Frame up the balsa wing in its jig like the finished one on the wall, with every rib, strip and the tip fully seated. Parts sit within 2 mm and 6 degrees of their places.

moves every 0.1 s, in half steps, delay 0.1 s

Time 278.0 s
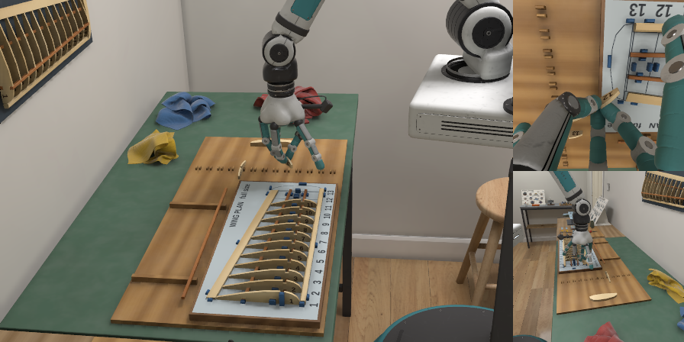C528 R507689633502600497416500446002t500492646i596469642m507507647r494507647l407470644e567545640

R516498467498464500500i495502503m493493495l501501500
R516498467498462500500
R516500467500462500500
R516500467500464500500i498501501l502501501
R516500467500464500500
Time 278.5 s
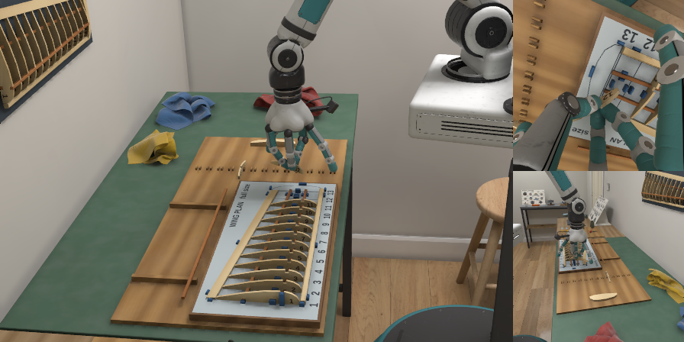C528 R511689624503600498439500420002t500492646i590471645m506507647r494507647l408471644e568544636

R517502469500464500500
R516504467498464500500
R516506467498464500500
R515510469500464500500
R513518477500468500500
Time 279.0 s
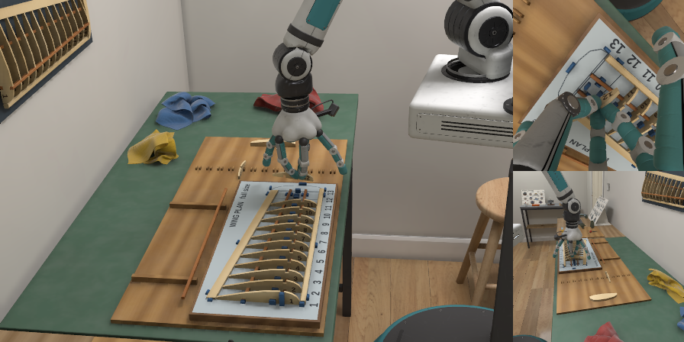C528 R514691615503600499469500405002t500492646i589471645m506507647r494507647l410471645e569545631

R507526486500474500500
R506524494498484500500
R502512500
R502502502500500502500
R502498502
